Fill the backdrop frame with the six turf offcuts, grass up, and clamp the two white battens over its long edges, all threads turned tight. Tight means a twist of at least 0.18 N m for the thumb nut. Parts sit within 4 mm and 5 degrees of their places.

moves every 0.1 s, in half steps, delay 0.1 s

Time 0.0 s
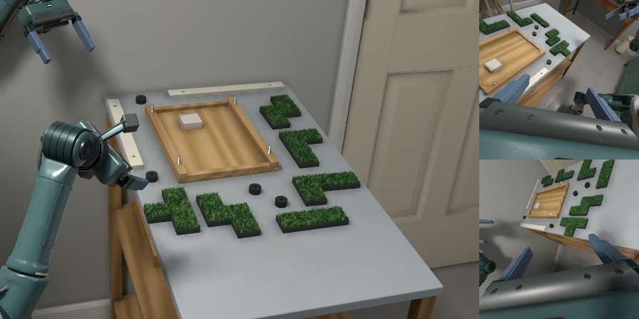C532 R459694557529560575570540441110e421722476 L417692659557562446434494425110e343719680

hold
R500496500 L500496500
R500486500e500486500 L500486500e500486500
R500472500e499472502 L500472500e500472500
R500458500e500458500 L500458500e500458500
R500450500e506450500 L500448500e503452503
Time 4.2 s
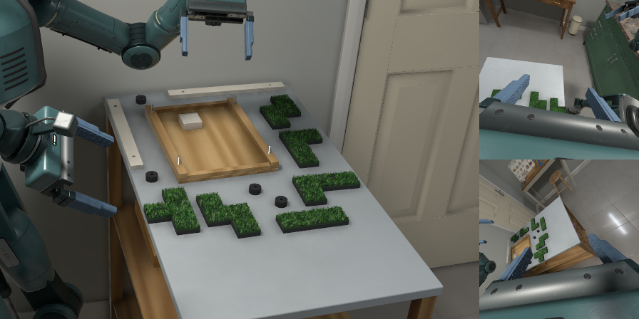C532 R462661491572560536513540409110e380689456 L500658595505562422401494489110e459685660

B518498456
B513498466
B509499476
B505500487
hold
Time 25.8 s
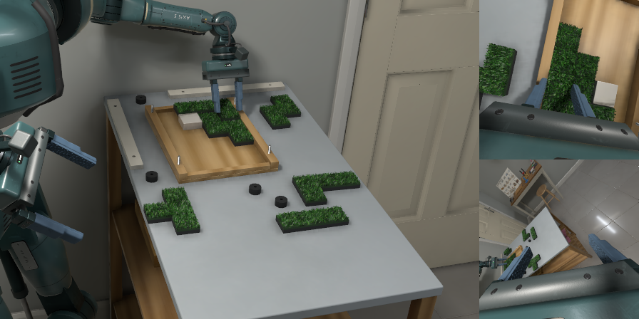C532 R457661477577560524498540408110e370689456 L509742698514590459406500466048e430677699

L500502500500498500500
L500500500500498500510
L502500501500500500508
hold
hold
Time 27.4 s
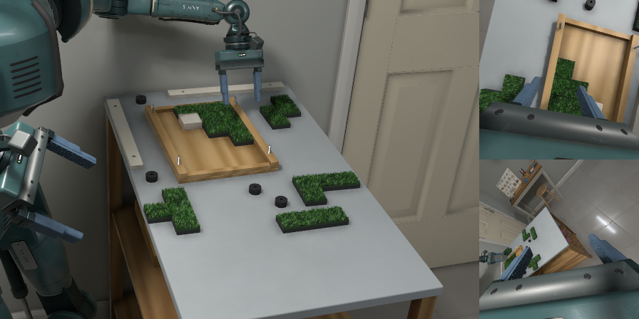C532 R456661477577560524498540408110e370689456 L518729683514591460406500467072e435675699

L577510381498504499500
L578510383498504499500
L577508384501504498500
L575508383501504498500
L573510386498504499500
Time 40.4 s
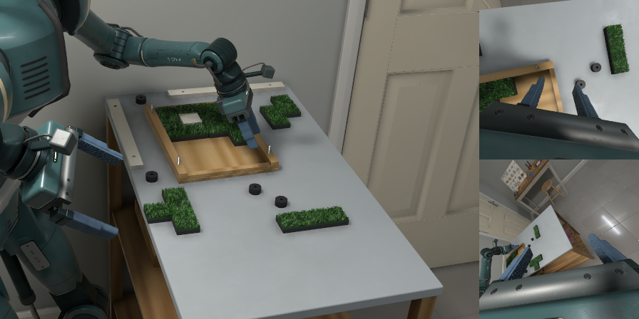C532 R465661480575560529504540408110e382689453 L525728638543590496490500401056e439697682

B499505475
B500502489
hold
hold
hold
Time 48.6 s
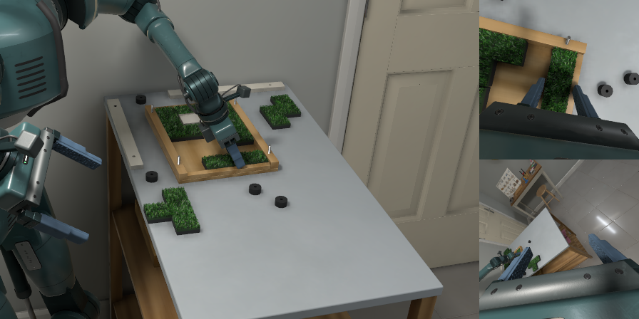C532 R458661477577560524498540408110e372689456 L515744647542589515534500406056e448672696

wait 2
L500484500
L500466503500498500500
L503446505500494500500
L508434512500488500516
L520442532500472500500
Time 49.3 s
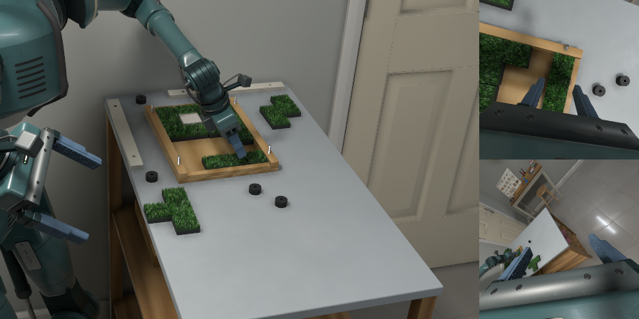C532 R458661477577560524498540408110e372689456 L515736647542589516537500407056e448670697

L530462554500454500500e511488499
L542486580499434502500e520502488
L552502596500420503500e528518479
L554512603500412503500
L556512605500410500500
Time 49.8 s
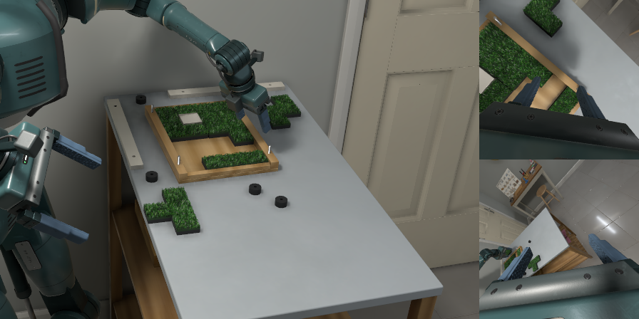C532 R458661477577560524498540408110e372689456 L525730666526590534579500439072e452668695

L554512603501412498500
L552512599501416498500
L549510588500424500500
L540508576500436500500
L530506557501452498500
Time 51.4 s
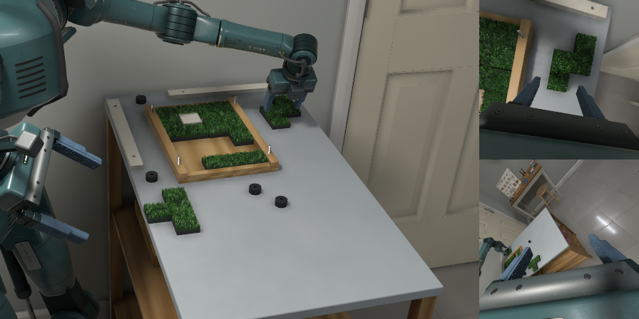C532 R458661477577560524498540408110e372689456 L542738700486591539595500532072e475675672

L497534516501498498500
L497522510
L498514506
hold
hold
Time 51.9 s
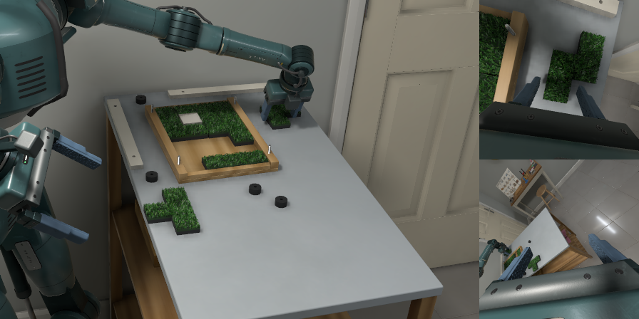C532 R458661477577560524498540408110e372689456 L541746703486591539594500534072e477677668

hold
hold
hold
L500500500500500500466
hold
hold
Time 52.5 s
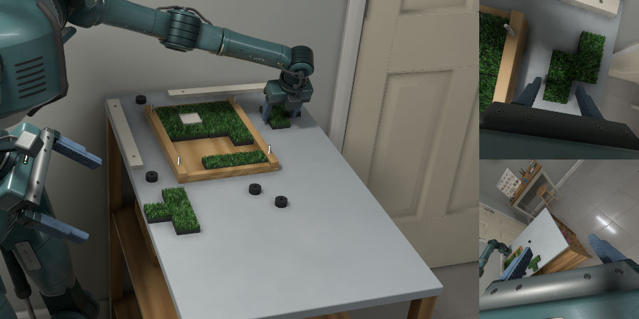C532 R458661477577560524498540408110e372689456 L541746703486591539594500534063e477677668

hold
hold
hold
L500492500
L500476500
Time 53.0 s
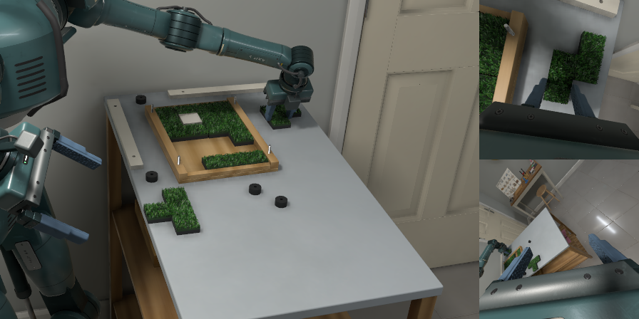C532 R458661477577560524498540408110e372689456 L541746703486591539594500534048e477677668

L500450500
L500426500
L500420500
L500438500
L501464498
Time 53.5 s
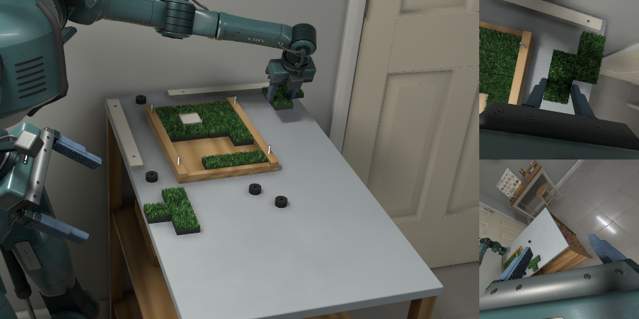C532 R458661477577560524498540408110e372689456 L541731704487591539594499534048e474673675

hold
hold
hold
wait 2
B500498503
B499494507
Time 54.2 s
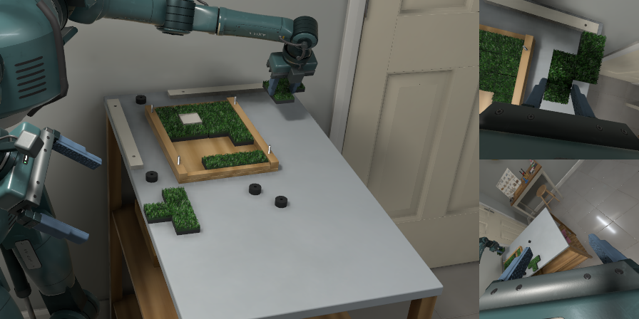C532 R458661477577560524498540408110e372689456 L541728703486591539594500534048e473671676

B499489512
B499484517
L500498500 B498480522
B498477526
B497473529
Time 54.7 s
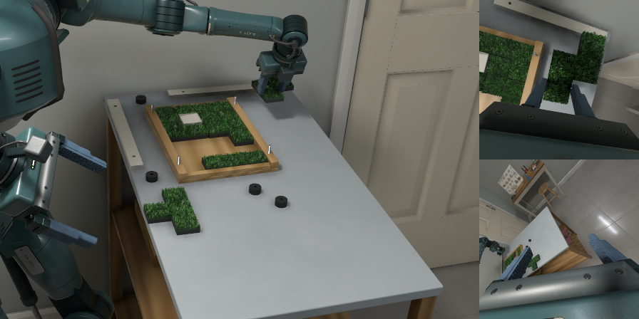C532 R462661474575560528502540408110e376689449 L533728705484591539592500538048e467671674

B497470533
B497467536
B498465539
B498463541
B497462542
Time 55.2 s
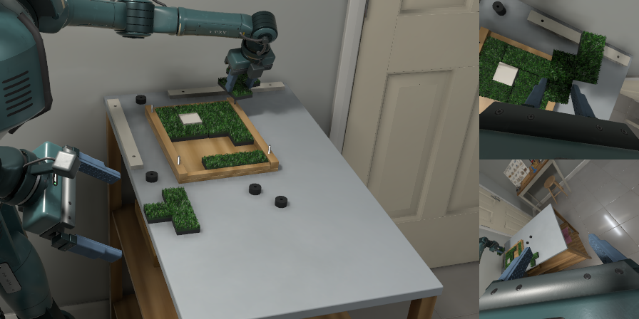C532 R469661468571560537514540409110e387689433 L511728705480591536587500550048e450671667

B497461544
B497461543
B497461543
B497462542
B498464540
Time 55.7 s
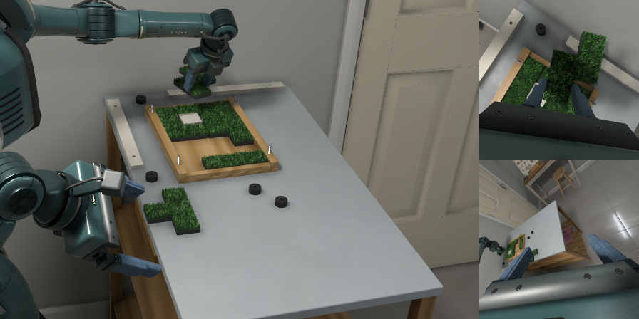C532 R481661462564560548528540413110e405689413 L484728703474591533578500563048e430671655

B498466538
B497468535
B497471532
B498474529
B498478525
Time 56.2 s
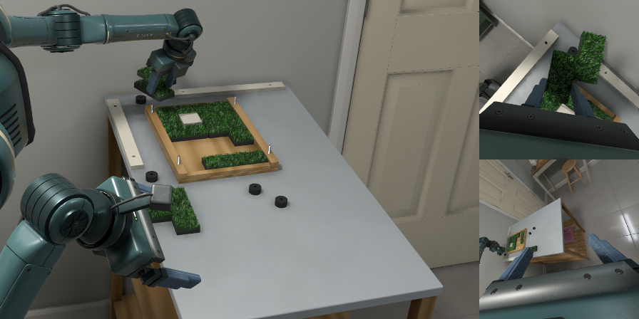C532 R491661457557560556540540417110e423689400 L462728697470591529569500573048e414671642

B498482520
B499486515
B499491510
B499495505
hold
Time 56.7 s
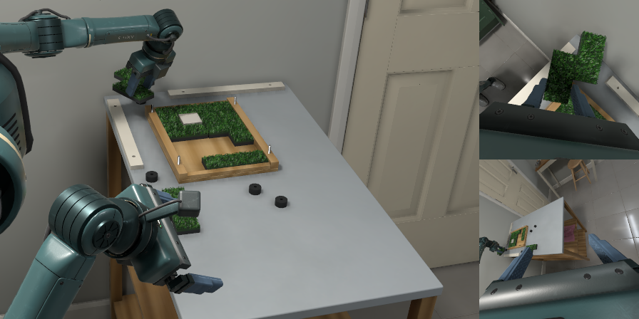C532 R496661456553560560545540420110e432689394 L451728693468591527564500577048e407671635

hold
hold
hold
hold
L508500494500512500500
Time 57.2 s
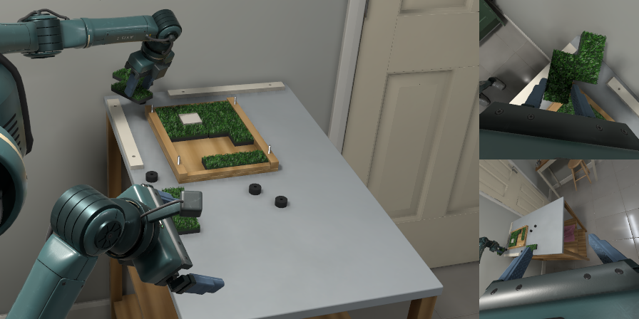C532 R496661456553560560545540420110e432689393 L451728692468591527563500577048e407671635

L520502488500528500500
L535504477500550500500
L549504470500566500500
L555504466500576500500
L555504466498578499500
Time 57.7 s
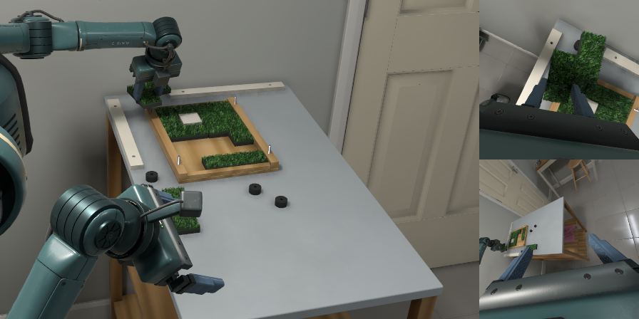C532 R496661456553560560545540420110e432689393 L459728687481591538588500547048e402672636

L557506464497578500500
L555506466500578500500
L558506465500578500500
L557504467500578500500
L558504465498578499500
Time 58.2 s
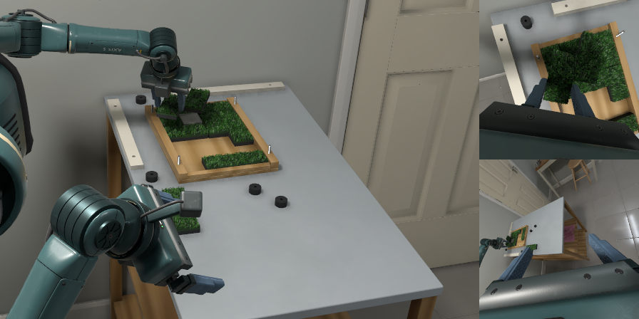C532 R496661456553560560545540420110e432689393 L474730678510591541597500476048e396673637

L555504466498578499500
L557504467500580500500
L556504468500576500500
L550504472500568500500
L542504475501558498500
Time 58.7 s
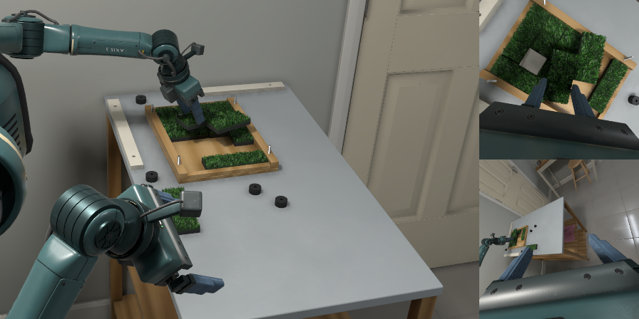C532 R496661456553560560545540420110e432689393 L489731669534591524559500419048e397673637

L530502483501542498500
L516500490500524500500
L507498495498512499500
L503500497
hold
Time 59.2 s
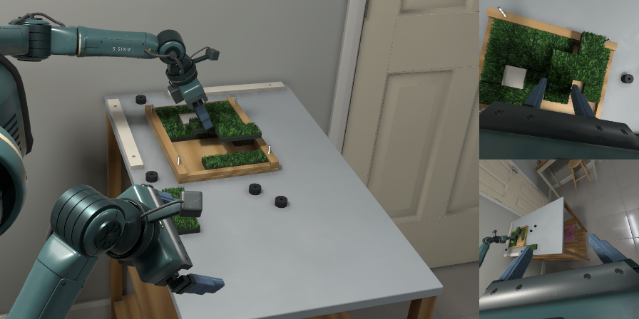C532 R496661456553560560545540420110e432689393 L495731666540591514534500406048e401674635

hold
hold
L499504502
L499508502
L500514503
L500518503
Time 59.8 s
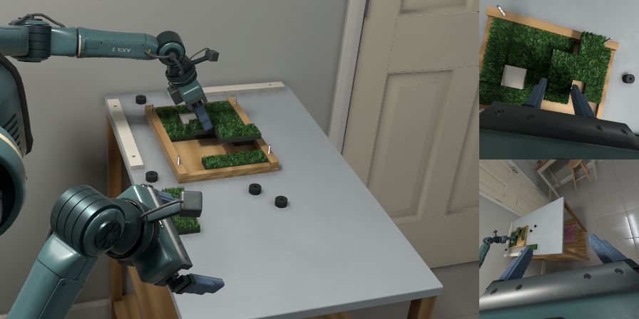C532 R496661456553560560545540420110e432689393 L495733666540591514535499406048e401674635

L499522502
L499522502501500498500
L500516500
L500510500
hold
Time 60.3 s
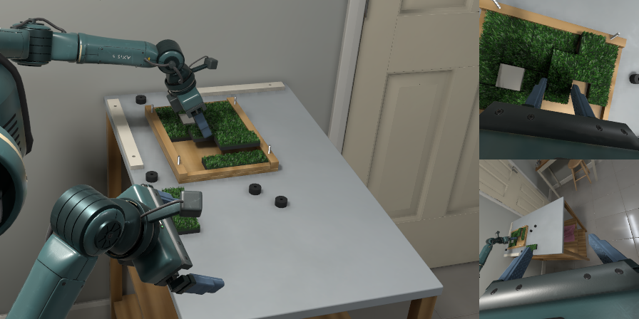C532 R496661456553560560545540420110e432689393 L495738667540590514534500406048e402676634

L500502500
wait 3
L500502500
L500504500
L500508500500502500500
L502512501
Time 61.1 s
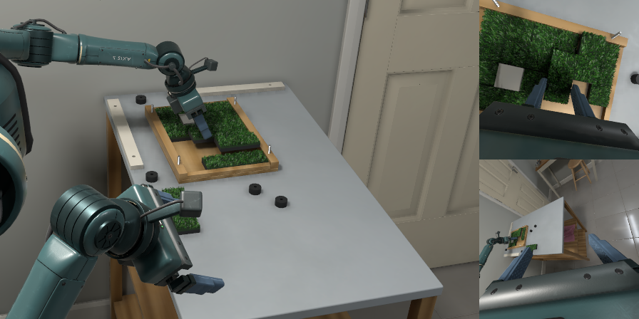C532 R496661456553560560545540420110e432689393 L495738667540590514534500406048e402676634

L502516501
L503514503
L505510504
hold
L504500501
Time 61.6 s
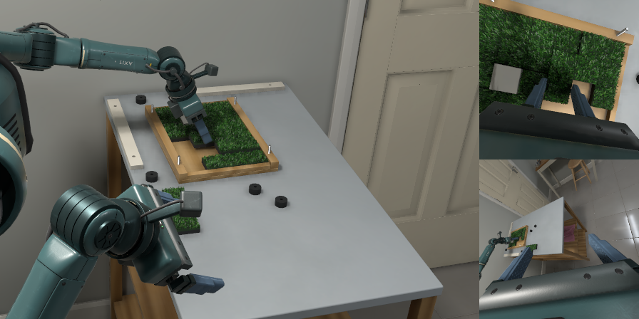C532 R496661456553560560545540420110e432689393 L495742667540590514534500406048e404678633

hold
L502500501500500500510
L502500501498500499508
hold
hold
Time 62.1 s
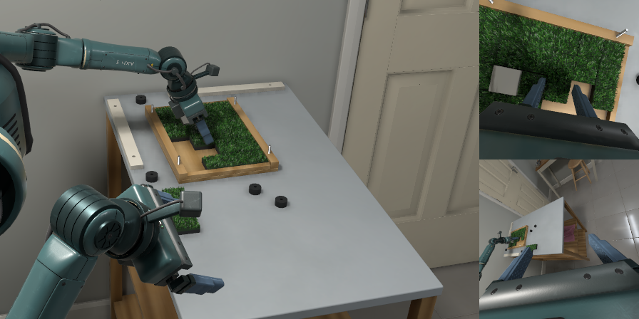C532 R496661456553560560545540420110e432689393 L496742667541590514533499406056e405678633

hold
hold
L499488502
L498470499502500501500
L498450493502504501500
L499440483500510500516
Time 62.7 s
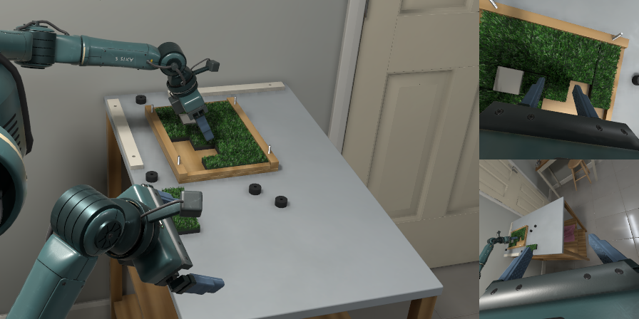C532 R496661456553560560545540420110e432689393 L496738667540590514533500406056e404677633

L495448459500526500500
L493468431500542500500
L489490402499560502500
L486500383499572502500
L482508375499578502500
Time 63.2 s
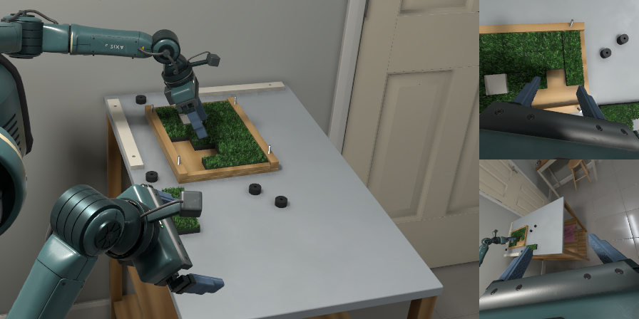C532 R496661456553560560545540420110e432689393 L494729651542591499498500400072e397673637

L483510371499580502500
L484512374499578502500
L485510372499578502500
L484510374498578499500
L484510376498576499500
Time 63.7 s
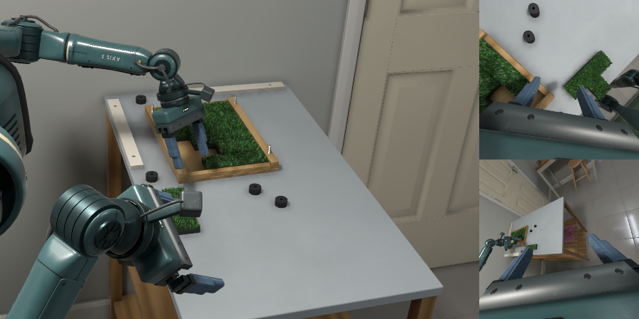C532 R496661456553560560545540420110e432689393 L489731617531591472433500426072e396675636

L486508389500570500500
L489506407500558500500
L492504435499540502500
L494504461499524502500
L499500483500512500500
